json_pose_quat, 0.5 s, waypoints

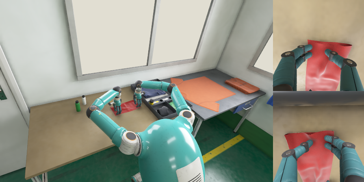R 587 -108 818, 0 1 -100, -100 -4 0, 30, tips 0 -24 146, 12 24 147, -12 24 147. L 571 112 818, 0 0 -100, 100 8 0, 33, tips 0 26 145, 12 -25 147, -12 -25 146. Base. Camera -362 509 1727, 70 -45 -55, -49 -87 8
{"right": {"position": [0.587, -0.108, 0.818], "rotation": [0.002, -0.721, 0.693, 0.003], "gripper": 0.030, "thumb": [0.000, -0.024, 0.146], "index": [0.012, 0.024, 0.147], "middle": [-0.012, 0.024, 0.147]}, "left": {"position": [0.571, 0.112, 0.818], "rotation": [0.001, -0.678, -0.735, -0.001], "gripper": 0.033, "thumb": [0.000, 0.026, 0.145], "index": [0.012, -0.025, 0.147], "middle": [-0.012, -0.025, 0.146]}, "base": [0.000, 0.000, 0.000]}

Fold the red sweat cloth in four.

{"right": {"position": [0.587, -0.110, 0.813], "rotation": [0.001, -0.721, 0.693, 0.003], "gripper": 0.033, "thumb": [0.000, -0.025, 0.145], "index": [0.012, 0.026, 0.148]}, "left": {"position": [0.573, 0.112, 0.815], "rotation": [0.010, -0.677, -0.736, 0.008], "gripper": 0.040, "thumb": [0.000, 0.030, 0.145], "index": [0.012, -0.028, 0.146], "middle": [-0.012, -0.028, 0.146]}}
